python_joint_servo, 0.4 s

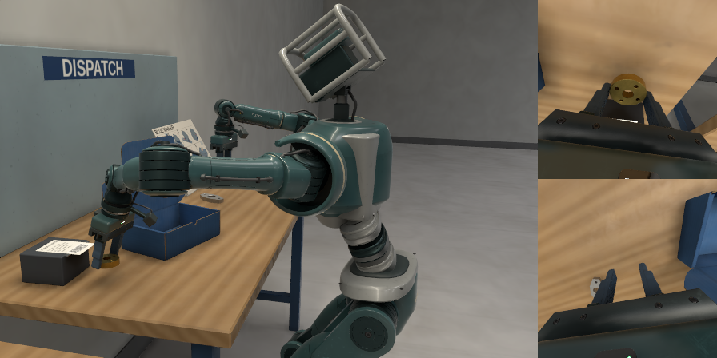R joints 95 48 -82 90 -87 101 -137, 502 -261 169, 1 0 -100, 0 100 0, 40. L joints 109 62 -120 104 -97 65 -130, 501 333 61, 27 3 -96, -11 99 0, 58. Torso joints 317. Base. Camera -275 1167 515, 38 -90 -23, -92 -40 2
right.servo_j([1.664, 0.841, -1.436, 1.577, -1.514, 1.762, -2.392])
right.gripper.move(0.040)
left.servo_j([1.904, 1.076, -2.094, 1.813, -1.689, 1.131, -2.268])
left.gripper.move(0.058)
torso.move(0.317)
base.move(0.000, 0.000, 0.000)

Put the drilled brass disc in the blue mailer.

right.servo_j([1.665, 0.841, -1.436, 1.577, -1.513, 1.762, -2.392])
left.servo_j([2.007, 0.967, -2.039, 1.906, -1.603, 1.236, -2.174])
left.gripper.move(0.048)
